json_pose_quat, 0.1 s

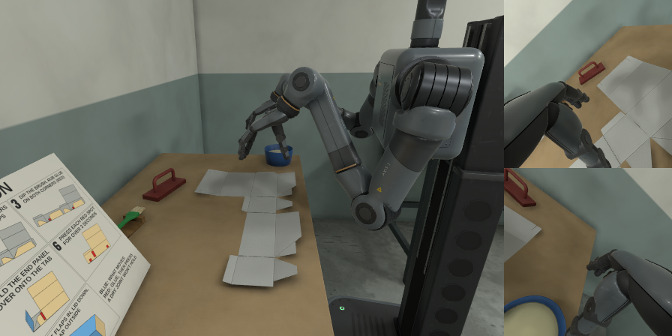R 529 -339 124, 0 0 -100, 100 0 0, 96, tips 17 -13 122, 29 106 123, 6 107 125, -18 107 121. L 429 90 171, 0 0 -100, -100 0 0, 96, tips 17 13 122, 29 -106 123, 6 -107 125, -18 -107 121. Base. Camera 273 872 440, 22 -90 -37, -97 -24 -1
{"right": {"position": [0.529, -0.339, 0.124], "rotation": [0.000, -0.707, -0.707, 0.001], "gripper": 0.096, "thumb": [0.017, -0.013, 0.122], "index": [0.029, 0.106, 0.123], "middle": [0.006, 0.107, 0.125], "ring": [-0.018, 0.107, 0.121]}, "left": {"position": [0.429, 0.090, 0.171], "rotation": [0.001, 0.707, -0.707, 0.000], "gripper": 0.096, "thumb": [0.017, 0.013, 0.122], "index": [0.029, -0.106, 0.123], "middle": [0.006, -0.107, 0.125], "ring": [-0.018, -0.107, 0.121]}, "base": [0.000, 0.000, 0.000]}

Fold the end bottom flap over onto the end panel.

{"right": {"position": [0.528, -0.339, 0.124], "rotation": [0.000, -0.707, -0.707, 0.000]}, "left": {"rotation": [0.000, 0.707, -0.707, 0.000]}, "base": [0.000, 0.000, 0.063]}
